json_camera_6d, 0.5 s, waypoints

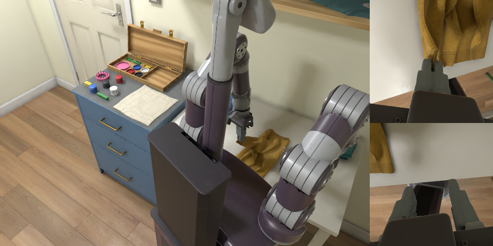R 450 181 1022, -17 63 76, 79 54 -28, 46. L 246 63 1214, 11 83 55, 51 43 -75, 3. Base. Camera 1751, 0 -73 -68
{"right": {"position": [0.450, 0.181, 1.022], "rotation": [0.587, -0.554, 0.591, 0.792, 0.543, -0.279], "gripper": 0.046}, "left": {"position": [0.246, 0.063, 1.214], "rotation": [0.854, -0.360, 0.375, 0.509, 0.429, -0.746], "gripper": 0.003}, "base": [0.000, 0.000, 0.000]}

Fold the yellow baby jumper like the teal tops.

{"right": {"position": [0.450, 0.182, 1.022], "rotation": [0.587, -0.554, 0.590, 0.792, 0.543, -0.278], "gripper": 0.046}, "left": {"position": [0.270, 0.097, 1.182], "rotation": [0.947, -0.224, 0.233, 0.323, 0.642, -0.695], "gripper": 0.001}, "base": [0.000, 0.000, 0.000]}
